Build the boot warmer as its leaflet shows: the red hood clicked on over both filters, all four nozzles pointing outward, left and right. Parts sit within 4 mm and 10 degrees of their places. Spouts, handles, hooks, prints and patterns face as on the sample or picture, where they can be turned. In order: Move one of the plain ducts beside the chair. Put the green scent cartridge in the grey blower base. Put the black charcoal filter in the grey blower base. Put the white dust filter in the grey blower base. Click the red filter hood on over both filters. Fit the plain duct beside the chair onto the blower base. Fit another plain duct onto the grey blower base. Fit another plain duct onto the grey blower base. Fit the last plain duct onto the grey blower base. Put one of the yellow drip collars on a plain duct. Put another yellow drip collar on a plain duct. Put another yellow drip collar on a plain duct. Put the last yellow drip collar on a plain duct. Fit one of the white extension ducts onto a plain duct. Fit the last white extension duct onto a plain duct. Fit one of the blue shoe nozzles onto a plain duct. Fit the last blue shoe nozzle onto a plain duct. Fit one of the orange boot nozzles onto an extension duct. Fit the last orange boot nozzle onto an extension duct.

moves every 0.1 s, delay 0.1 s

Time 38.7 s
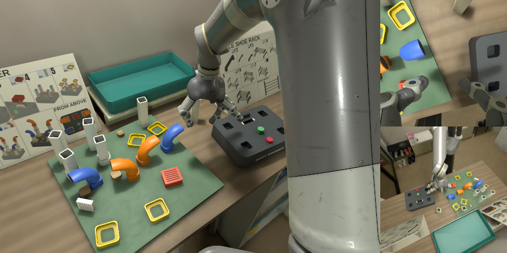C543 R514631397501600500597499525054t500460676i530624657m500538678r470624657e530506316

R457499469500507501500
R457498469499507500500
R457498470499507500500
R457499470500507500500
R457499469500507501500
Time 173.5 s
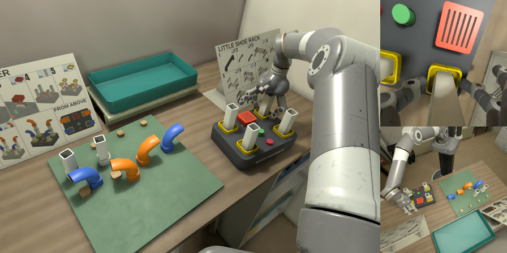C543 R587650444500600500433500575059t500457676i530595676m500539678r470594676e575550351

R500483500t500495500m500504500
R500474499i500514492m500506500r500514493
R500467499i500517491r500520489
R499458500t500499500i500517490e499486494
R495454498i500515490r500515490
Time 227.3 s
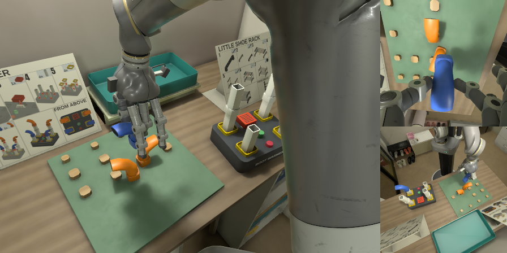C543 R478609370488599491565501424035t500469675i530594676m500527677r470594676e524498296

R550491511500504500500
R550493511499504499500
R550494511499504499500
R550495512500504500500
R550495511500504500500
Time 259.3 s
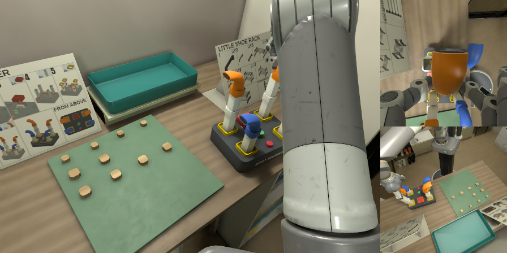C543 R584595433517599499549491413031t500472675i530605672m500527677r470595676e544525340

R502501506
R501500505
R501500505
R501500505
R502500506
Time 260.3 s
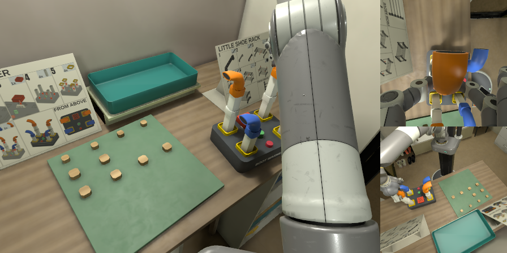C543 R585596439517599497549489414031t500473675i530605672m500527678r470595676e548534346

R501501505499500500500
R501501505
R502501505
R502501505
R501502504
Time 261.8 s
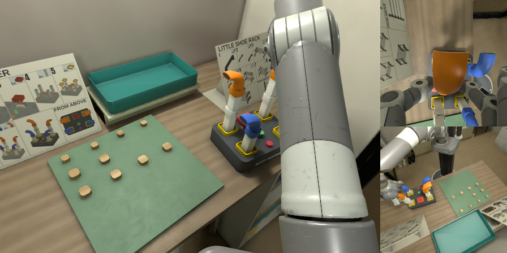C543 R586601442517598496549488414031t500473675i530605672m500527678r470595676e550538349

R500507497
R500507498
R500507499
hold
hold
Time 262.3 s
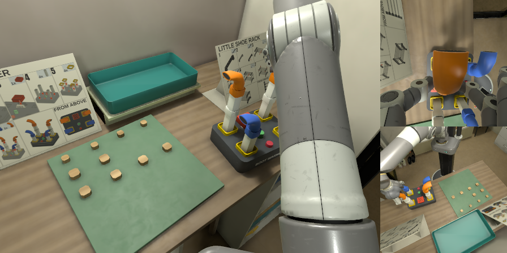C543 R586603441517598496549488414031t500473675i530605672m500527678r470595676e549537348

hold
R500502500t500508498i500501499m500489497
R500501500t500501500i500501500m500499500
Rt500498500i500501500m500501500
Rt500497500m500502500
Rt500496500m500503500
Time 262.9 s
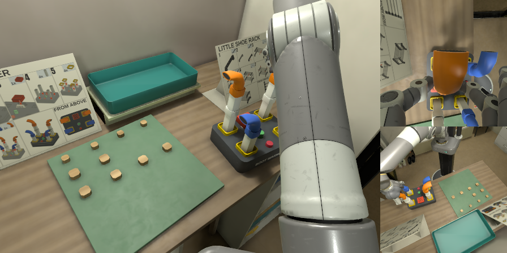C543 R586603441517598496549488414036t500470675i530605672m500530678r470595676e548537348

R500499500t500492500i500505497m500507500r500508496
R500493500t500492500i500512491r500517491
R500485500i500509494m500504500r500517490
R500478500i500512490r500515490
R501472500i500510492r500511491
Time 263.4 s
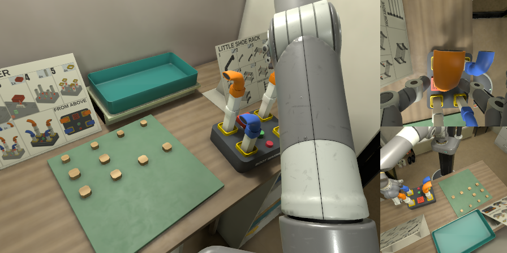C543 R585597441517598496549488414050t500462675i530616665m500536678r470612667e549537348

R501464499i500509493r500511491
R501459496r500508493
R505460484
R509465470i500502498r500503498
R510470461
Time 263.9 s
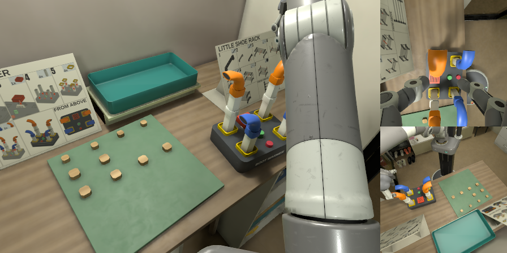C543 R588577434517598497549488414051t500462675i530623659m500536678r470624657e551529343

R511476460
R510484466
R508489472
R507491478
R505493484
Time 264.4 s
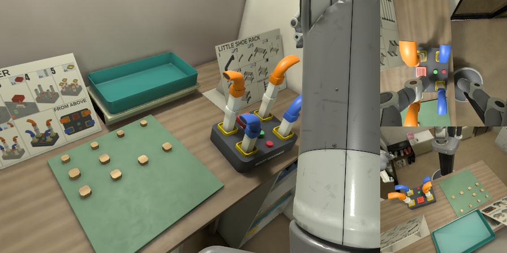C543 R594568417517599497549489414051t500462675i530623659m500536678r470625657e547512327

R503497491
hold
hold
hold
hold
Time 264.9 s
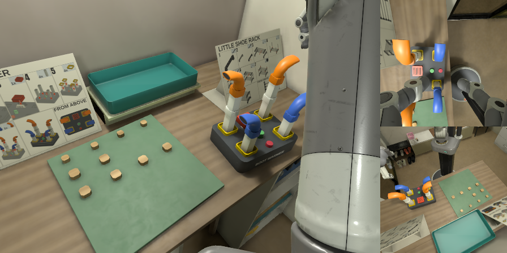C543 R594567415517598496549488414051t500462675i530623659m500536678r470625657e547511326

hold
hold
hold
hold
hold
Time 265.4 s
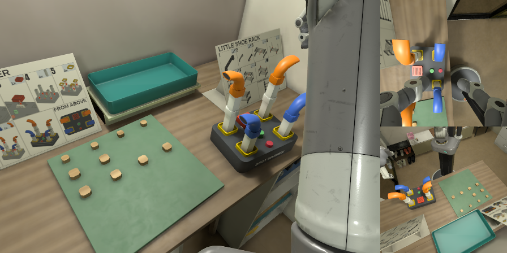C543 R594567415517598496549488414051t500462675i530623659m500536678r470625657e547511326

hold
hold
hold
hold
hold
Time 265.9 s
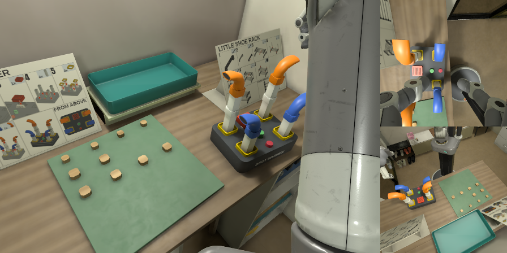C543 R594567415517598496549488414051t500462675i530623659m500536678r470625657e547511326

done
